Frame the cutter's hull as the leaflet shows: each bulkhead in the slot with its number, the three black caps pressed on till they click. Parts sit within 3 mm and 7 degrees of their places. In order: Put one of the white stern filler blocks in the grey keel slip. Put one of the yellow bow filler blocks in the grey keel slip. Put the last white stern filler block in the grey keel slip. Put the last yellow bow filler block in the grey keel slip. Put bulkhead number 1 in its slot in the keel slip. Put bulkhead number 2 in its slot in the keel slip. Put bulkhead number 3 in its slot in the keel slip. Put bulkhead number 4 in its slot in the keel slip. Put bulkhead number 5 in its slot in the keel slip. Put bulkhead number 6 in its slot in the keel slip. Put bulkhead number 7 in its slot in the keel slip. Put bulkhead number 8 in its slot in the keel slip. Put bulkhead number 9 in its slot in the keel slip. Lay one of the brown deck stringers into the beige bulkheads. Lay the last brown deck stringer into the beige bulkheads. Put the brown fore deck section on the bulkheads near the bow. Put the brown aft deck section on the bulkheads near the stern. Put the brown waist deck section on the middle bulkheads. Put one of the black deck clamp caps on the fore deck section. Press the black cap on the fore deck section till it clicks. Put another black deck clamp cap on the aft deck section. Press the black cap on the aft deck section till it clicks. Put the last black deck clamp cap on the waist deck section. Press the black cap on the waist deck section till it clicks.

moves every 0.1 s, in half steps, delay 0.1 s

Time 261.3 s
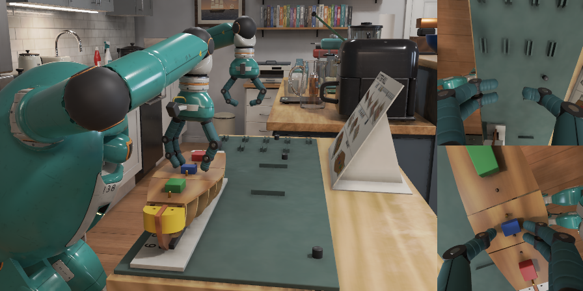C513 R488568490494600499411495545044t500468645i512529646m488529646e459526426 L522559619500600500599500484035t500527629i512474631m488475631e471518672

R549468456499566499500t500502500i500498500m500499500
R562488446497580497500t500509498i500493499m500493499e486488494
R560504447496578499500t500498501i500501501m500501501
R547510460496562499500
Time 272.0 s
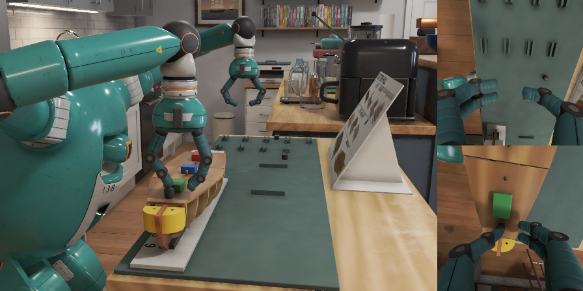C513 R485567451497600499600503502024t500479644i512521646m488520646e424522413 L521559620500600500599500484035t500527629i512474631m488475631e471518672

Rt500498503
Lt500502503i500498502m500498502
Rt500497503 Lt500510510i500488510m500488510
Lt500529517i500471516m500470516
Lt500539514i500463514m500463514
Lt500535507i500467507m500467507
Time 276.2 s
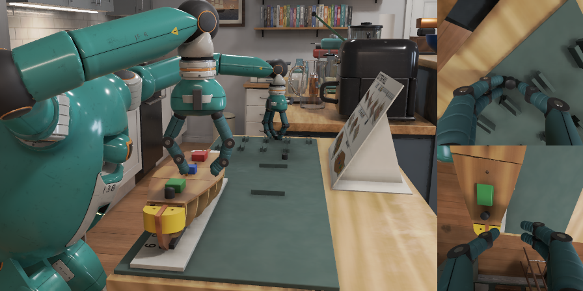C513 R494559447499600500600501501035t500473646i512525646m488526646e430520415 L553593674499600501558501419024t500522646i512480647m488480647e478530670

Li500505500m500505500
Lt500496500i500504500m500504500
Lt500499500i500501500m500501500
Lt500496499i500503499m500503499
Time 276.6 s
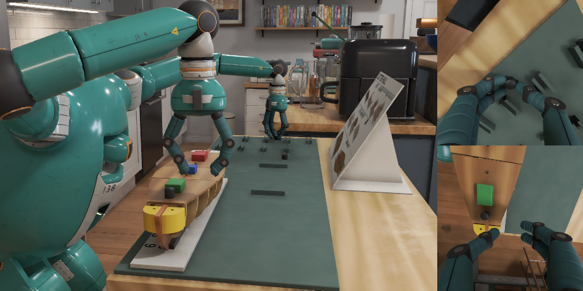C513 R494559447499600500600501501035t500473646i512525646m488526646e430520415 L553593674500600501558501419014t500517645i512485647m488486646e478530670

Lt500494497i500505498m500504498
hold
Lt500495498i500506498m500503499
L500492500
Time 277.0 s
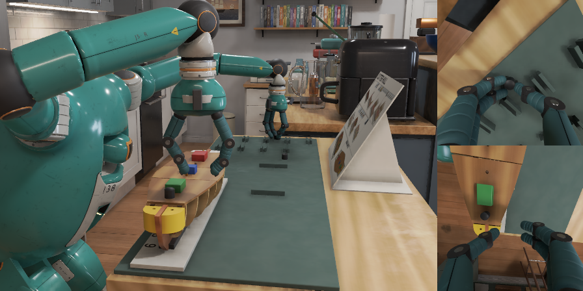C513 R494559447499600500600501501035t500473646i512525646m488526646e430520415 L553593674500600501558501419010t500514644i512485646m488489645e478530670

L500476497
L493464481
L480458450499496501500
L469462424499494501500
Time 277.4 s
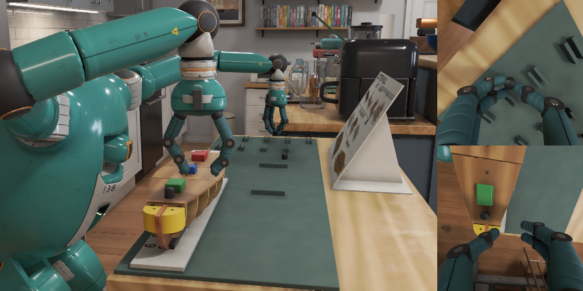C513 R494559447499600500600501501035t500473646i512525646m488526646e430520415 L552588671500600501559501419009t500514644i512485646m488490645e477529671

L463474410500492500500
L462482406500492500500
L461484405500492503500
L461484405499492501500
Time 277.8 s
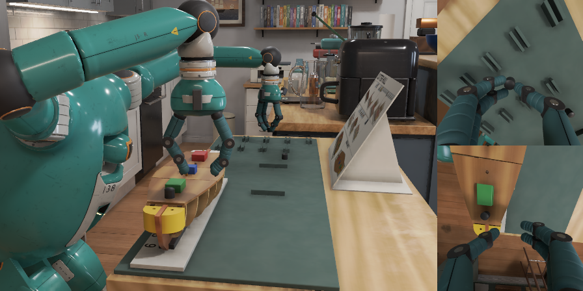C513 R494559447499600500600501501035t500473646i512525646m488526646e430520415 L544582651500600502564501423009t500514644i512485646m488490645e472525673

L462484403499492501500
L461484405499492501500
L461486405499492501500e517490486
L462486403500492500500e520486483
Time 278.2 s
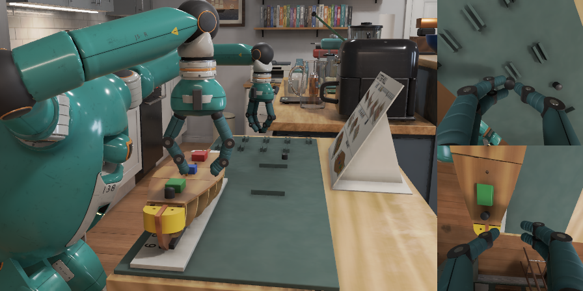C513 R494559447499600500600501501035t500473646i512525646m488526646e430520415 L535579630500600501568501427009t500514644i512485646m488490645e473524672

L462484403500492500500
L461484405499492501500
L462484403499492501500
L462484403499490501500
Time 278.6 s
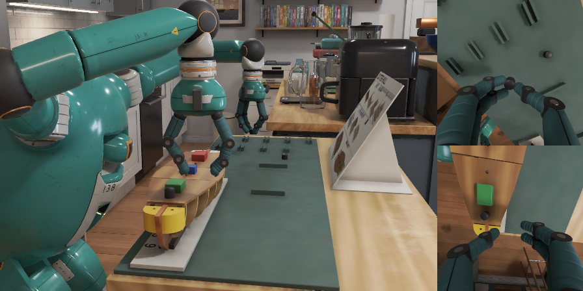C513 R494559447499600500600501501035t500473646i512525646m488526646e430520415 L526575609500600501572501431009t500514644i512485646m488490645e479522668

L462484406499490501500
L461486405500492500500e545484448
L462486403500492500500e545480443
L464484405499492501500e545484437
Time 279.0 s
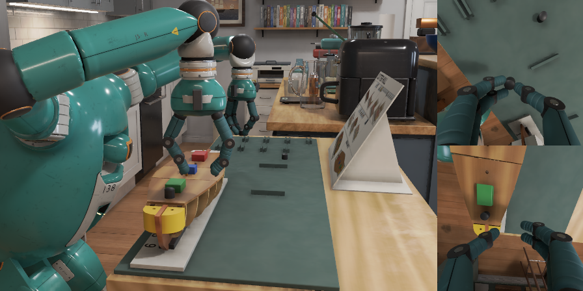C513 R494559447499600500600501501035t500473646i512525646m488526646e430520415 L518572588501600501577500436009t500514644i512485646m488490645e488520658

L464482405499492501500e542480431
L461484405500492500500
L461484405499492499500t500497499i500507497
L462484403497492500500
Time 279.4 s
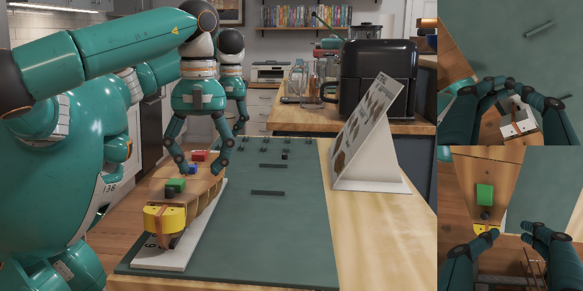C513 R494559447499600500600501501035t500473646i512525646m488526646e430520415 L509568567500600501581500441009t500514644i512485646m488490645e498515642

L462484403499492501500
L462484403500492500500
L462484403500492500500e510472404
L462486406497492500500
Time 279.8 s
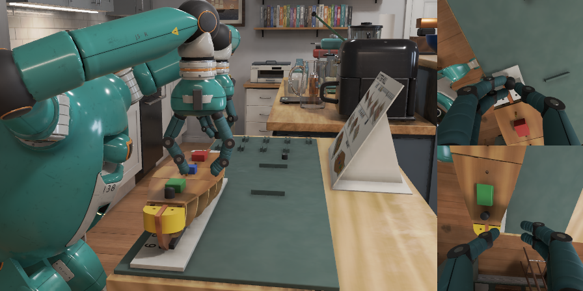C513 R494559447499600500600501501035t500473646i512525646m488526646e430520415 L501565545501600501584500446009t500515645i512486646m488490645e504511622

L463488410497492500500
L469496424500494500500
L481512452500496500500
L492518477
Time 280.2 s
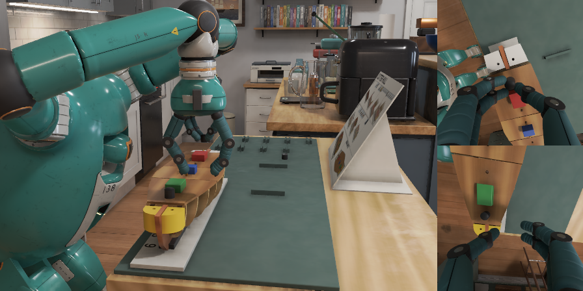C513 R494559447499600500600501501035t500473646i512525646m488526646e430520415 L493563527501600501587500451009t500515645i512486646m488490645e504507603

hold
L500502500
hold
hold
L503504500
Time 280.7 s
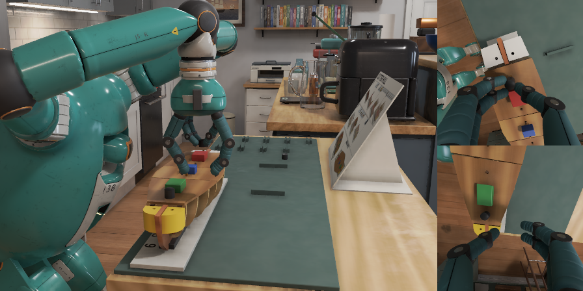C513 R494559447499600500600501501035t500473646i512525646m488526646e430520415 L493565526501600500587500451009t500515645i512486646m488490645e504508600

L503508500
L501508501
L500506500
L500506500
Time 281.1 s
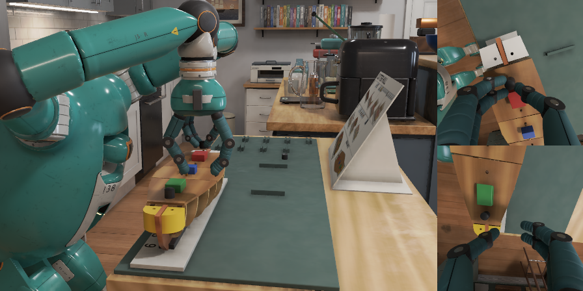C513 R494559447499600500600501501035t500473646i512525646m488526646e430520415 L493566526501600500587500451009t500515645i512486646m488490645e504508600

L500508500
L501510501
L501510501
L500510500
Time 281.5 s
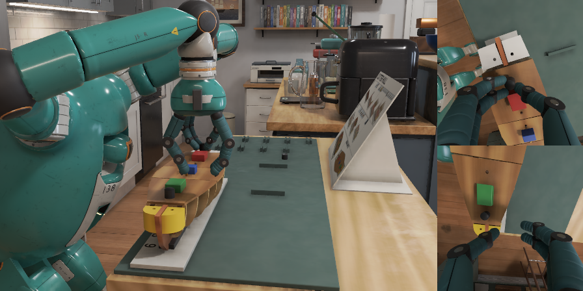C513 R494559447499600500600501501035t500473646i512525646m488526646e430520415 L493568526501600500587499451009t500515645i512486646m488490645e505509600

L500508500
hold
hold
hold
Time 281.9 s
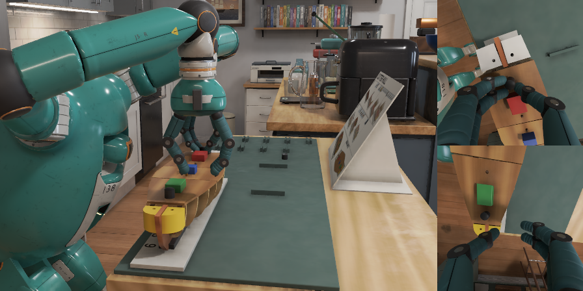C513 R494559447499600500600501501035t500473646i512525646m488526646e430520415 L493570526501600500587500451009t500515645i512486646m488490645e505510600

Lt500498500i500503499
Lt500501500i500501500
Lt500501500i500498500m500498500
Lt500503500i500497500m500497500
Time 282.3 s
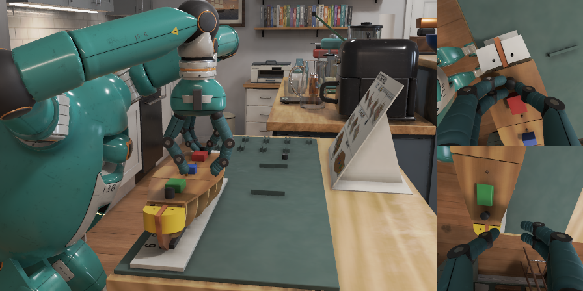C513 R494559447499600500600501501035t500473646i512525646m488526646e430520415 L493570526501600500587500451011t500516645i512486646m488490645e505510600

Lt500503500i500496500m500495500
Lt500504500i500496500m500495500
Lm500494501
Lt500503500i500497500m500494501
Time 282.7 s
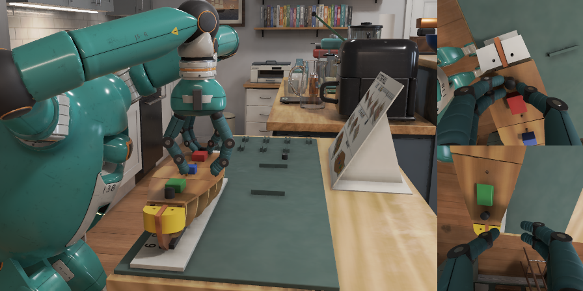C513 R494559447499600500600501501035t500473646i512525646m488526646e430520415 L493570526501600500587500451019t500519645i512482646m488486645e505510600

hold
Lm500496501
L500496500
L500486500
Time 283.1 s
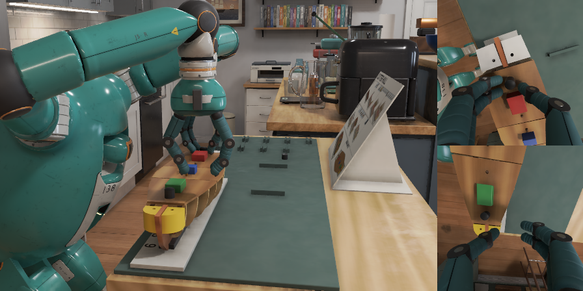C513 R494559447499600500600501501035t500473646i512525646m488526646e430520415 L493569526501600500587500451025t500522645i512479646m488480646e505510600

L494478503
L487480510
L483486517
L483494517
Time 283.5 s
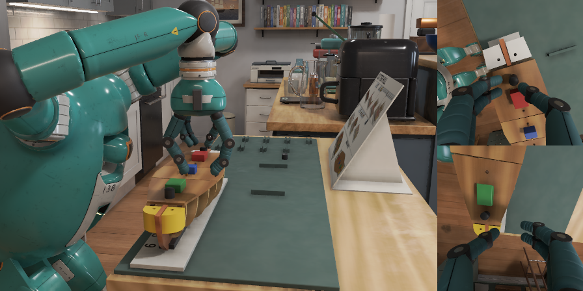C513 R494559447499600500600501501035t500473646i512525646m488526646e430520415 L491566527501600500587499451025t500522645i512479646m488479646e504508601

L487504512
L494514506
L499520501
L499522501t500501501
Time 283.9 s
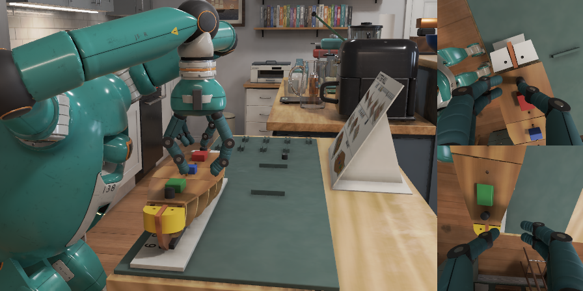C513 R494559447499600500600501501035t500473646i512525646m488526646e430520415 L489566529501600500587499451025t500521645i512479646m488479646e504508603

L499522501
L499522501
hold
Lt500503502
Lt500504503
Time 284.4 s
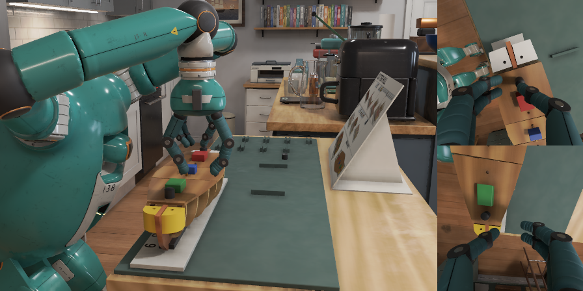C513 R494559447499600500600501501035t500473646i512525646m488526646e430520415 L489567529503600499587497451024t500520644i512479646m488479646e504508603

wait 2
R487500490 L497506503t500505503
R472500477 L499490504t500505503
R448500458 L504476507503498503500t500504503
R426500444 L511468514t500501500
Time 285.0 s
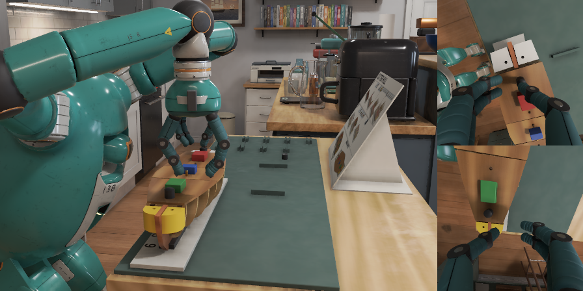C513 R491559444499600500600501501035t500473646i512525646m488526646e426520414 L489566530502600500587499451027t500523646i512479646m488479646e504508603

R416500436 L518480522500496500500t500498499
R415500435500500500500 L526500530500492500500t500498498i500499500m500499500
R416500436 L542514549501488501500
R422500439500500500500 L555520566501484501500e499514571
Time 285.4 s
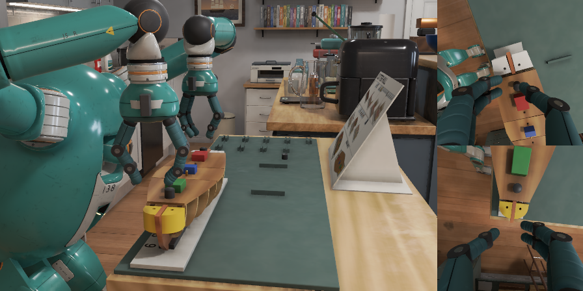C513 R473559431500600500600500501035t500473646i512525646m488526646e404519414 L493562534501600500589499454027t500523646i512479646m488479646e504507608

R440500455 L564524575500482500500
R461500471 L566524578500482500500i500499500m500499500
R482502484 L568526579500482500500
L566526578500482500500t500501500m500499500
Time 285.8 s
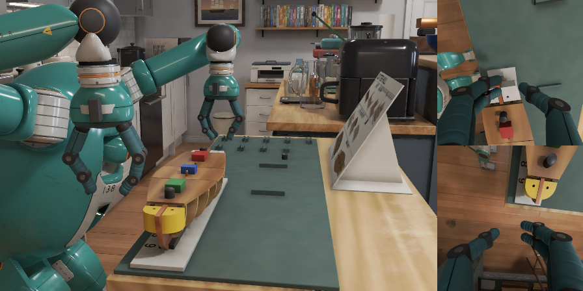C513 R460559422500600501600500501035t500473646i512525646m488526646e388519418 L506567550500600500594500466028t500523646i512478646m488478646e503511625

R500500500 L566526578500482500500
L566526578501482499500i500499500m500499500
L564526578501482499500e481514549
L564524578500480500500t500501500m500499500e479510545
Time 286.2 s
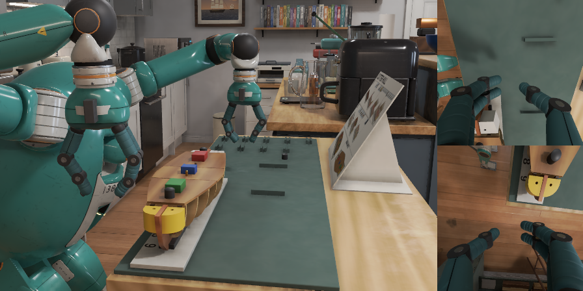C513 R459559421500600500600500501035t500473646i512525646m488526646e387519418 L521572567500600500598500479029t500524646i512478646m488478646e500517639

L566524578500480500500
L566526578501482499500i500499500m500499500
L566528578501482499500
L565526576500482500500t500501500m500499500
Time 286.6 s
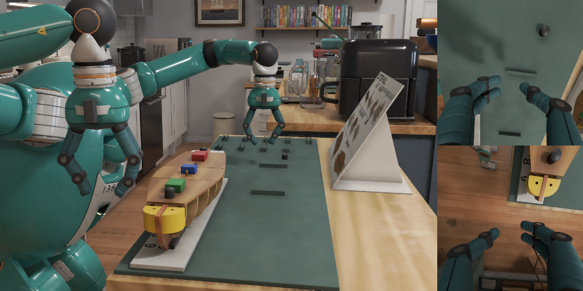C513 R459559421500600500600500501035t500473646i512525646m488526646e387519418 L536578584500600500600500494031t500525646i512477646m488477646e496520648

L564524575500482500500
L560526570501484499500
L543528550501488499500
L524524527
